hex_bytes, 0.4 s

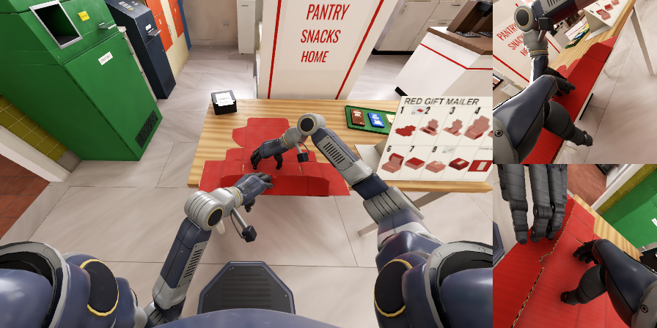R 84 527 398, 0 100 1, -100 0 8, 76, tips 13 3 125, 21 95 125, 4 93 125, -13 96 122, -27 97 106. L 44 506 255, 24 95 22, -67 33 -67, 96, tips 15 10 123, 21 -104 125, 4 -104 125, -17 -107 121, -29 -103 103. Base. Head 0 52. Camera 1344, 0 79 62, 100 0 0

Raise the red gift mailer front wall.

80080080080080080026E80080080080080080080080080080080080080080080094E8CF7DDAB580580C00080080080080080080080080080081881C80580C821813800800800800800
